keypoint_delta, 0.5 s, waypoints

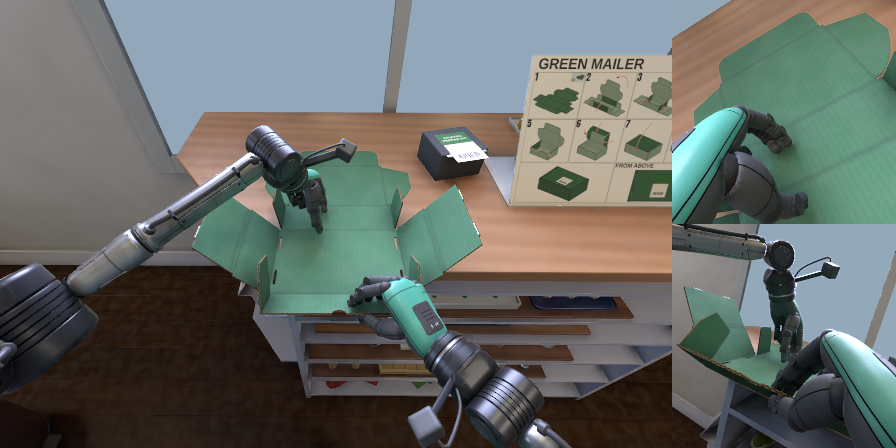R 32 436 244, -62 66 43, -17 -64 75, 0, tips 16 37 124, 20 50 124, 4 50 125, -13 50 121, -28 49 109. L -34 451 451, 21 97 -15, 0 -15 -99, 52, tips 15 -13 125, 23 -80 126, 6 -81 126, -10 -40 66, -21 -39 60. Base. Head 0 42. Camera 476, 0 72 69, 100 0 0

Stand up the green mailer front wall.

R500486531502516463502523468t503526488i499490495m501493496r501496499l500501500 L500511502500498490501503503t500500500i500500500m501486503r500500500l500500500 B501500500 E500499
